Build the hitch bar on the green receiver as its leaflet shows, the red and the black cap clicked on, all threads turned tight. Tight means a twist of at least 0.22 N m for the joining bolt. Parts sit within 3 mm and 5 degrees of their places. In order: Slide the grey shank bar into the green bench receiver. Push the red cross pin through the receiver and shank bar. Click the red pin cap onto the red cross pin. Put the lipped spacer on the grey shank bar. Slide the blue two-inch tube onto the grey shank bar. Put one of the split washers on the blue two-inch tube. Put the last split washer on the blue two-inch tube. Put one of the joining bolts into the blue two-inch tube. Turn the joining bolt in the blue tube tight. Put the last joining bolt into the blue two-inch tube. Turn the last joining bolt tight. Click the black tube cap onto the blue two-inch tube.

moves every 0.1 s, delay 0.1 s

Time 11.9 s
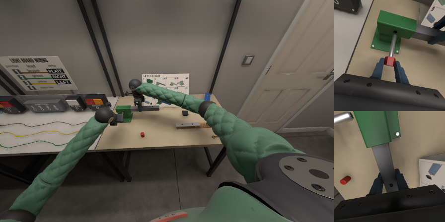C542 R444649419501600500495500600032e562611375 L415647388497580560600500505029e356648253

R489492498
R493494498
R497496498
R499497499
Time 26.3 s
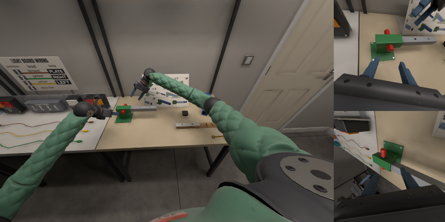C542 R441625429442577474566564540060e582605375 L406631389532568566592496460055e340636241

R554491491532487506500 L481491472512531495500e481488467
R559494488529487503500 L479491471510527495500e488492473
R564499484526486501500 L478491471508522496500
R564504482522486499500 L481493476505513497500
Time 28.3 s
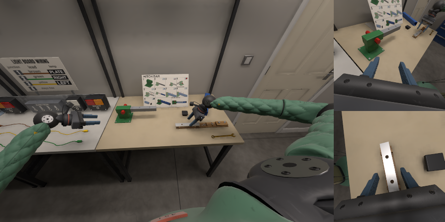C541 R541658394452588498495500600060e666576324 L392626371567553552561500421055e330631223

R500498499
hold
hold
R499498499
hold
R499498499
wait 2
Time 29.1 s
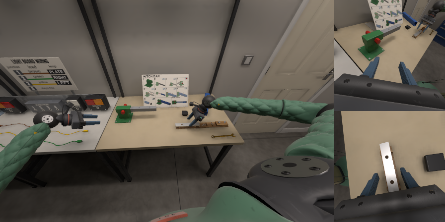C541 R541658395452588498495500600060e666576324 L392626371567553552561500421055e330631223

R498501499
R496505499500500500490
R494509499
R493510499
R494508498
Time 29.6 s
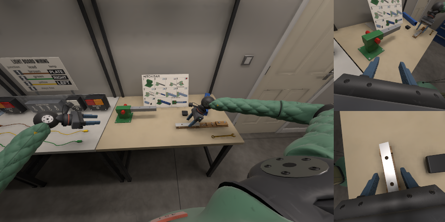C541 R539661395452588498495500600050e665579325 L392626371567553552561500421055e330631223

R496505498
hold
hold
R500498499500500500460
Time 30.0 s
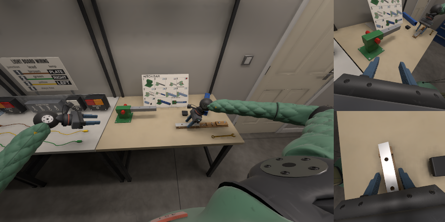C541 R538664394452588498495500600050e664580326 L392626371567553552561500421055e330631223

R500499499500500500460
R500499499500500500460
R500498499500500500460
R500498499500500500490
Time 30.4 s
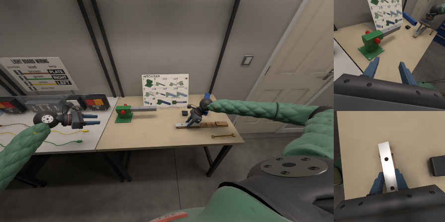C541 R538664394452588497495500600030e664581326 L392626371567553552561500421055e330631223

R499498499501500500490
R499498499501500500490
R500498499500500500500
hold
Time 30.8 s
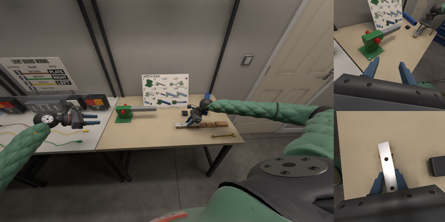C541 R538664395452588498495500600030e664581326 L392626371567553552561500421055e330631223

hold
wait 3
R496486500
R490473502e495500508
R473463508e485509519
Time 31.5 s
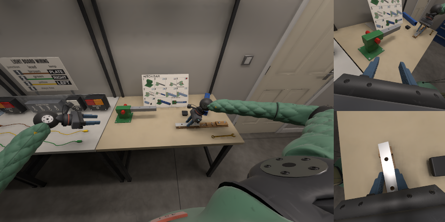C541 R537660395452588498495500600030e664580327 L392626371567553552561500421055e330631223

R455461513
R443464516
R439470518
R437472519
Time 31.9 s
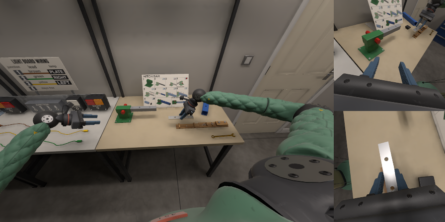C541 R518646401452588497495500600030e651590340 L392626371567553552561500421055e330631223

R436474519
R436476518
R435478519
R435482519501500501500e436514538
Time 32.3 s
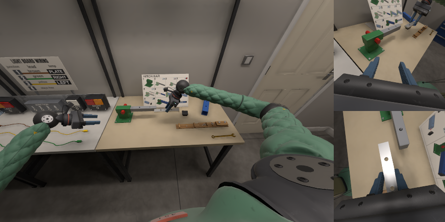C542 R491636410452588497495500600030e627600357 L392626371567553552561500421055e330630223

R436486519
R439491518
R446497516
R462507511
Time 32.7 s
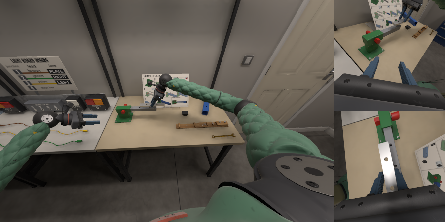C542 R464631418452587497495500600030e603603369 L392626371567553552561500421055e331630222

R480513506
R494508502
R500502499
R502499499
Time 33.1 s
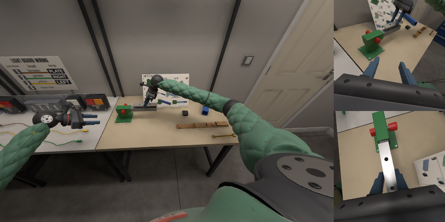C542 R456635421451587498495500600030e597605371 L393626370567553552561500421055e331630222

hold
hold
hold
hold
R503498500
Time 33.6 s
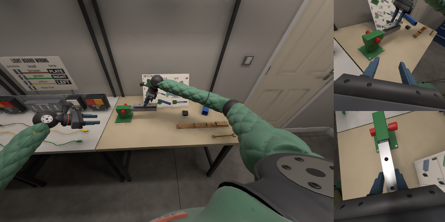C542 R456636421451587498495500600030e597606371 L392626371567553552561500421055e331630222

hold
hold
hold
R500503499
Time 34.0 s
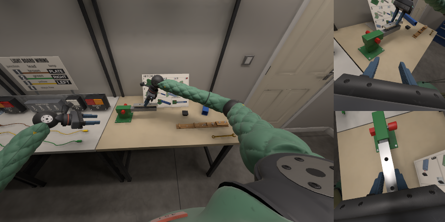C542 R456636421451587498495500600030e598605371 L392626371567553552561500421055e331630222

R499507499
R499508499
R500507499
R501505499
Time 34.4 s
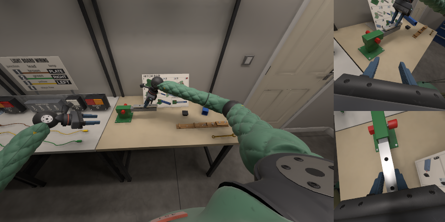C542 R456639421451587498495500600030e597607370 L392626371567553552561500421055e331630222

R501502500
R499500500
R496500499
hold
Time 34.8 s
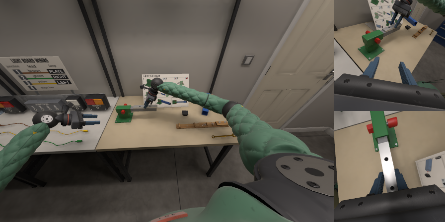C542 R455641421451587498495500600030e596608370 L392626371567553552561500421055e331630222

R500500499
hold
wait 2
R501499499500500500520
hold
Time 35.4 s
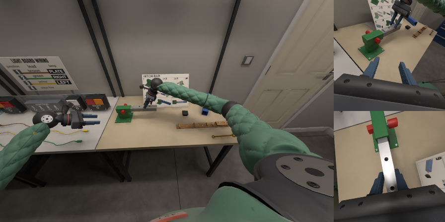C542 R455641421451587498495500600030e596608370 L392626371567553552561500421055e331630222

hold
hold
R503497499
R510489501
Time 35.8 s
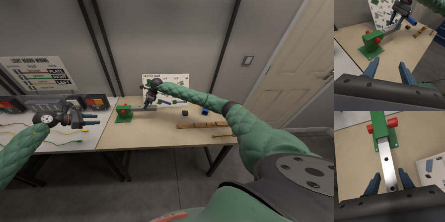C542 R455641421451587498495500600050e597608370 L392626371567553552561500421055e331630222

R520481503501500500500
R536479510505498500500
R550485515510495500532
R560490521518490499500
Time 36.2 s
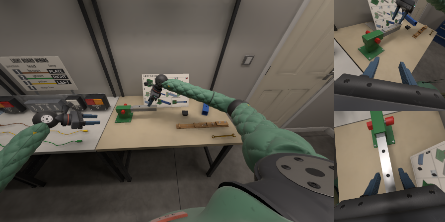C542 R469634425452587503492492599050e609602367 L393626371567552552561500421055e331630222

R564494524524485498500
R564497525526484496500
R563499524525484494500
R563501523518484492500
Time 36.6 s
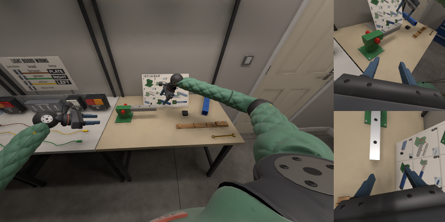C542 R496633436453585524469459586082e630595357 L392626371567553552561500421055e330630223

R564502523511484490500
R565504522507484489500
R563505520505485488500
R562505519503485488500e513485493
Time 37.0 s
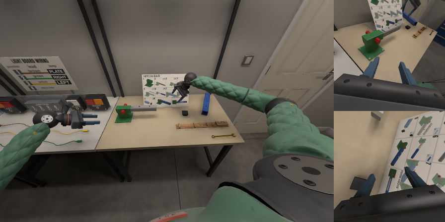C542 R523635445461589525443456570082e642587350 L392626371567553552561500421055e330630223

R564505520503485488500
R563505520501485488500
R563508518497485488500
R563508516490485488500
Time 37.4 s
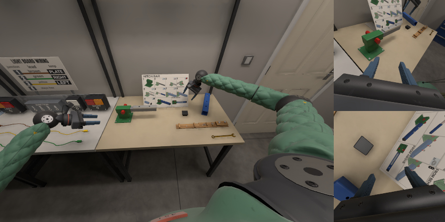C542 R551638454472594517422467554082e647582347 L392626371567553552561500421055e330631223

R564510515484484487500
R562511514480484488500
R561512513479485490500
R555513511484489494500
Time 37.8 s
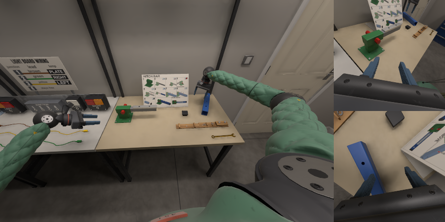C542 R578644461487598486408493539082e640582353 L392626371567553552561500421055e330631222

R548516509490494496500
R533517504495498497500
R518515501
R506509499
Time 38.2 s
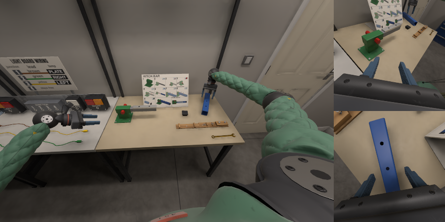C542 R594652464491596475406500534082e636584356 L392626371567553552561500421055e330630222

hold
hold
hold
hold
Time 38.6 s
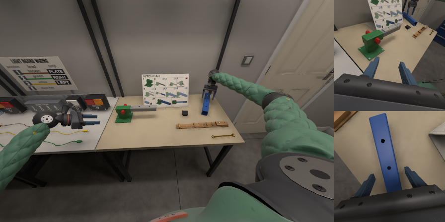C542 R594653464492597475406500534082e636584356 L392626371567553552561500421055e330630222

hold
hold
R498497498
hold
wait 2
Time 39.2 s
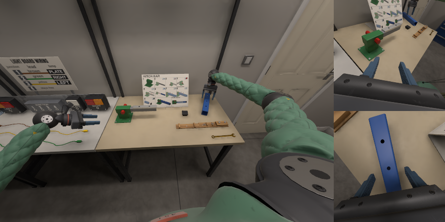C542 R594652464492597475406500534082e636584356 L392626371567553552561500421055e330630222

R500502497
R500507496500500500489
R499514494
R497519493
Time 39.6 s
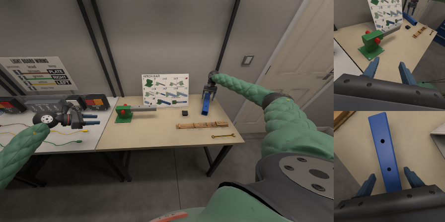C542 R594656462492597475406500534071e636585355 L392626371567553552561500421055e330630222

R497521493
R498520493
R498515494
R498509496
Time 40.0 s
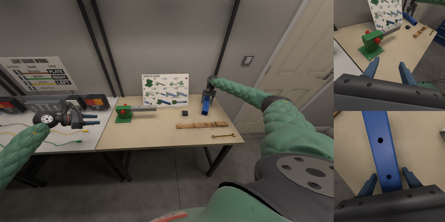C542 R593665460492596475406501534071e636588354 L392626371567553552561500421055e330630222

R499503497
R500499498
R500498499500500500460
R500498499500500500460
